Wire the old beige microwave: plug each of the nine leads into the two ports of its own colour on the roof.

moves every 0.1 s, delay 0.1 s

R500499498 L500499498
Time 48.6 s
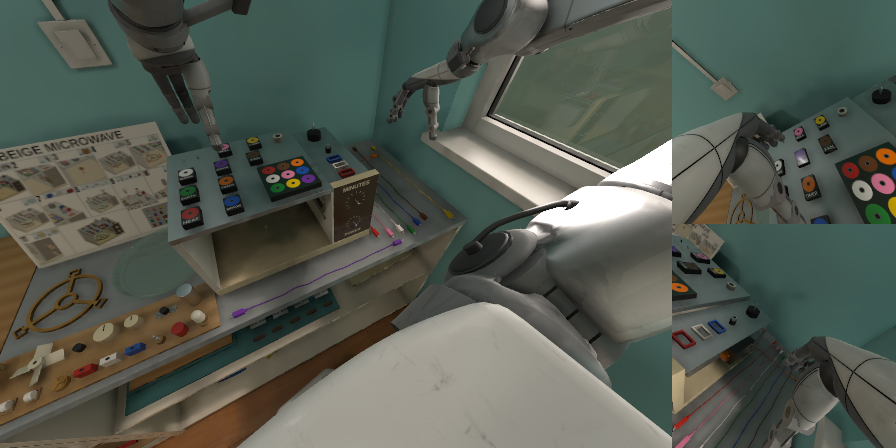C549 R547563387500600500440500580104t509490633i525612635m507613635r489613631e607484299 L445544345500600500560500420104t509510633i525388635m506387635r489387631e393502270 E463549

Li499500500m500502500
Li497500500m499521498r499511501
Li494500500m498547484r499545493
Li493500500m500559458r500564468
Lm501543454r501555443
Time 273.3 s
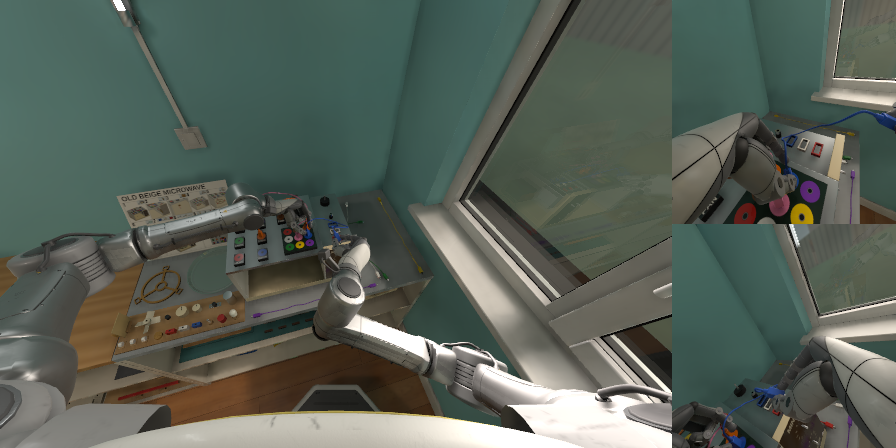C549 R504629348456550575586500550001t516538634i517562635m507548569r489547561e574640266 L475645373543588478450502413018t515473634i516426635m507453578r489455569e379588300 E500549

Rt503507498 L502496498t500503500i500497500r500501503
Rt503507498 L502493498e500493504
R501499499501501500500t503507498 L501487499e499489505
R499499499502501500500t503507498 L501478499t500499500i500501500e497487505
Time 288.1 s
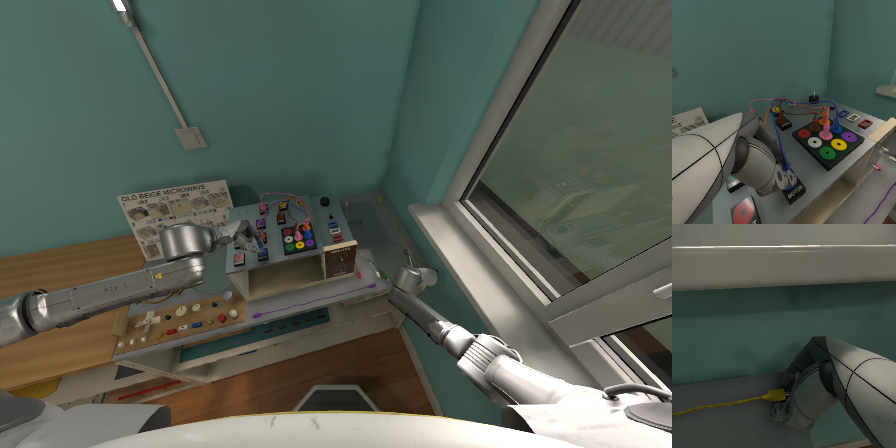C549 R593713371509582557599500484016t515528634i517573636m506547580r489544571e583637270 L439646355545589502500502400001t516463635i517439637m507453575r489456567e356584266 E500549

L500505499m500500502r500500502
Lm500500502
Lr500500501
hold
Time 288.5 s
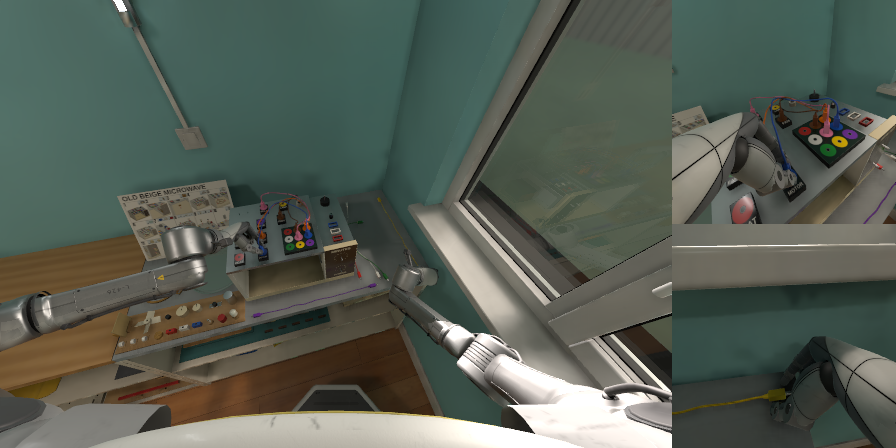C549 R593713371509582557599501484015t515528634i517573636m506547580r489544571e583637271 L439647355545589502500502400001t516463635i517439637m507453578r489456569e356585266 E500549

R501502499500500499500
Lr500500501
Rt500501500i499498500 Li501505499
Rt501504500i500495500 Lt500498500i500502500
Ri500494500 Lt500501500i500499500r500500499
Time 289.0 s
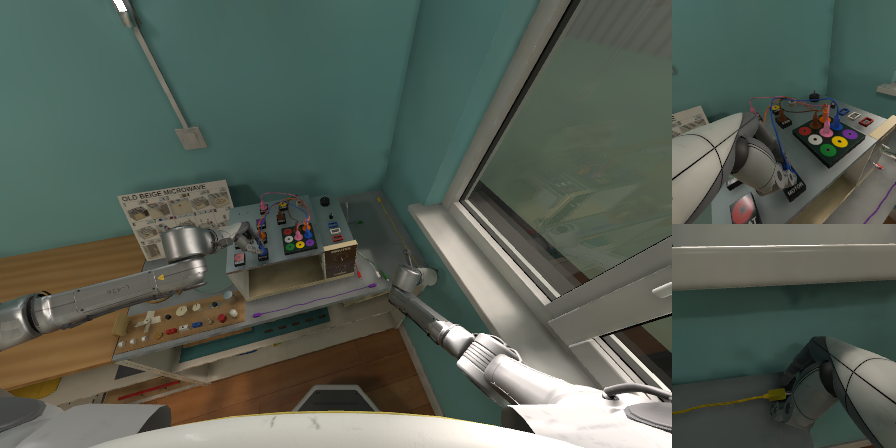C549 R593713371509582557599500484014t515529634i516572636m506547580r489544571e583637271 L439647355545589502500502400001t516463635i517438637m507453578r489456570e356585266 E500549

Rt501504500i501493499 Lr500500499
Rt501504500i501494500 Lt500501500
Rt500504500i500494500 L502500499i499497500
Rt501504500 L502500499t500501500i499495500
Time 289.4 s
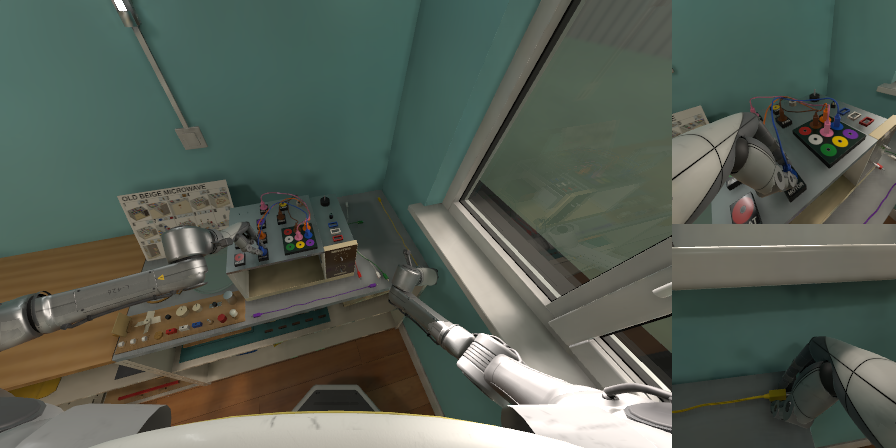C549 R592713371509582557599500484008t515531634i517564636m506547580r489544571e583637270 L439647355545589502500502400003t516466636i517440637m507453578r489456569e357585266 E500549

Rt501505500i500496500 Lt500504499i499489499r500500501
Rt501506500 Lt499507498i499485497m500500501
Rt501506500 Lt499508499i499485497m500500502r500500502
Rt501507500 Lt499504499i499493499
